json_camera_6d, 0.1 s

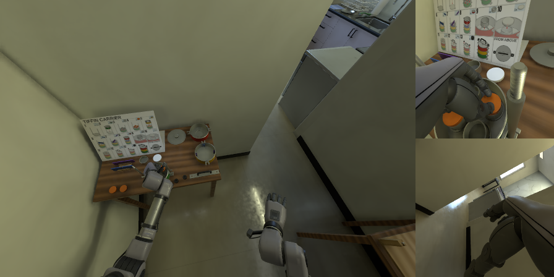R 303 331 656, 45 33 83, 18 -94 28, 96, tips 15 -12 123, 26 105 124, 5 106 125, -16 106 122, -40 102 103. L -292 183 852, 22 24 94, 85 43 -31, 3, tips 16 -33 124, 21 -58 125, 5 -44 74, -11 -40 66, -27 -37 60. Base. Head 12 58. Camera 886, 0 -54 -84
{"right": {"position": [0.303, 0.331, 0.656], "rotation": [-0.876, -0.025, 0.481, 0.181, -0.943, 0.280], "gripper": 0.096, "thumb": [0.015, -0.012, 0.123], "index": [0.026, 0.105, 0.124], "middle": [0.005, 0.106, 0.125], "ring": [-0.016, 0.106, 0.122], "little": [-0.040, 0.102, 0.103]}, "left": {"position": [-0.292, 0.183, 0.852], "rotation": [0.476, -0.873, 0.107, 0.850, 0.426, -0.310], "gripper": 0.003, "thumb": [0.016, -0.033, 0.124], "index": [0.021, -0.058, 0.125], "middle": [0.005, -0.044, 0.074], "ring": [-0.011, -0.040, 0.066], "little": [-0.027, -0.037, 0.060]}, "base": [0.000, 0.000, 0.000], "head": [0.206, 1.004]}

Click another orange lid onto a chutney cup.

{"right": {"position": [0.303, 0.331, 0.656], "rotation": [-0.876, -0.025, 0.481, 0.181, -0.943, 0.280], "gripper": 0.096, "thumb": [0.015, -0.012, 0.123], "index": [0.026, 0.105, 0.124], "middle": [0.005, 0.106, 0.125], "ring": [-0.016, 0.106, 0.122], "little": [-0.040, 0.102, 0.103]}, "left": {"position": [-0.292, 0.185, 0.855], "rotation": [0.476, -0.873, 0.107, 0.850, 0.426, -0.310], "gripper": 0.003, "thumb": [0.015, -0.032, 0.125], "index": [0.021, -0.060, 0.126], "middle": [0.005, -0.044, 0.074], "ring": [-0.012, -0.040, 0.066], "little": [-0.027, -0.037, 0.058]}, "base": [0.000, 0.000, 0.000], "head": [0.206, 1.004]}
